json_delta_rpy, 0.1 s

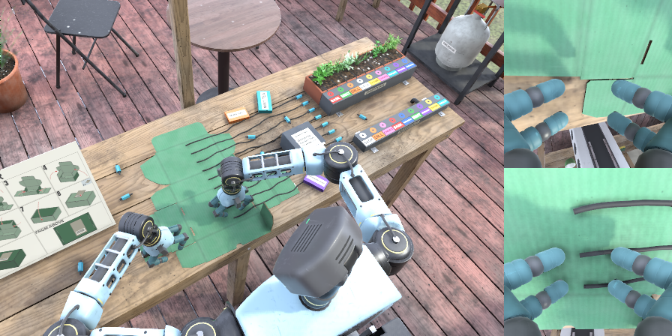R 480 -25 11, 0 0 -100, 1 -100 0, 39, tips 19 -27 112, 19 28 112, -19 28 112, -19 -28 112. L 419 203 33, -3 -32 -95, 15 -94 31, 39, tips 19 28 112, 19 -28 112, -19 -28 112, -19 27 112. Base. Camera -77 274 1171, 48 -31 -82, -46 -88 7

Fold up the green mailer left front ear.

{"right": {"position": {"x": -0.3, "y": -0.4, "z": -1.5}}, "left": {"position": {"x": -1.7, "y": -1.6, "z": -1.6}, "rotation": {"roll": 0.4, "pitch": -0.4, "yaw": 0.9}, "grip": 0.36}}
